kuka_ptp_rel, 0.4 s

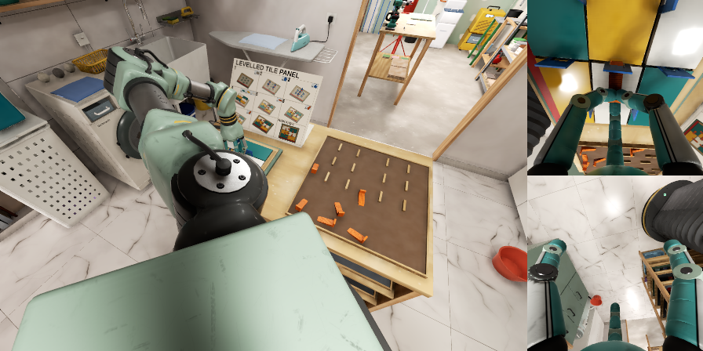R joints -9 101 12 114 -112 107 82, 345 -476 268, 0 0 -100, 0 100 0, 142, tips 0 -82 147, 71 41 147, -71 41 147. L joints 77 112 -113 87 -93 64 29, 143 685 59, 7 -7 -99, 20 98 -6, 2, tips 0 9 145, 6 -1 144, -10 -6 146. Torso joints 489. Base. Head 71 50. Camera 48 74 641, 21 61 -76, 95 -33 0

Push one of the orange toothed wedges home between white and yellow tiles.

R: PTP_REL {A1 -0.05, A2 0.02, A3 0.03, A4 -0.02, A5 0.03, A6 -0.03, A7 0.01}
L: PTP_REL {A1 -0.27, A2 -0.33, A3 -1.07, A4 -2.01, A5 0.56, A6 -0.64, A7 -1.40}
L: GRIP(0.9)
L: SET_thumb({thumb_x 0.0, thumb_y 1.0, thumb_z 0.9})
L: SET_index({index_x 2.3, index_y -0.7, index_z 2.0})
L: SET_middle({middle_x -2.2, middle_y -0.8, middle_z 2.4})
